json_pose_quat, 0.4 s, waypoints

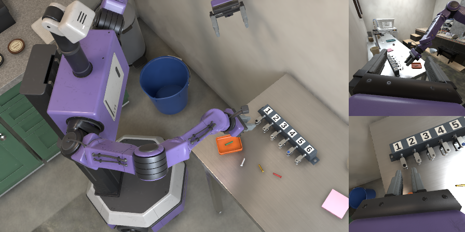R 591 -8 917, 54 37 -75, 57 -82 0, 24. L 518 250 1147, 28 -96 -7, -95 -26 -18, 94. Camera 652 -820 2558, -18 44 -88, 98 12 -14
{"right": {"position": [0.591, -0.008, 0.917], "rotation": [0.104, -0.893, -0.280, -0.337], "gripper": 0.024}, "left": {"position": [0.518, 0.250, 1.147], "rotation": [0.359, 0.544, -0.489, 0.580], "gripper": 0.094}}

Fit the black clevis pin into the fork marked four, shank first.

{"right": {"position": [0.619, 0.019, 0.921], "rotation": [0.099, -0.901, -0.283, -0.313]}, "left": {"position": [0.518, 0.250, 1.148]}}
